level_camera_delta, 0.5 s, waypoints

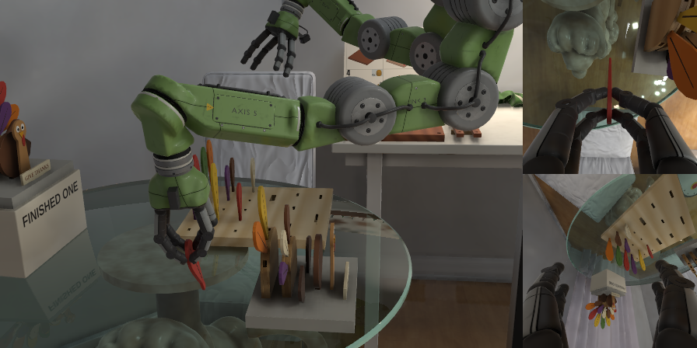R -1 322 1829, -46 83 -33, 58 0 -82, 126, tips 18 -74 147, 18 74 147, -18 74 147, -18 -74 147. L -133 480 1038, 7 99 13, 100 -6 -7, 0, tips 18 7 146, 18 -9 146, -18 -9 146, -18 8 146. Base. Camera 651, -1 32 95, 100 3 0

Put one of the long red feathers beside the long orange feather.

R498498495500500500500i500500500m500500500r500500500 L499502496500500500499t500488494i500518491m500518491r500482491 B500500500
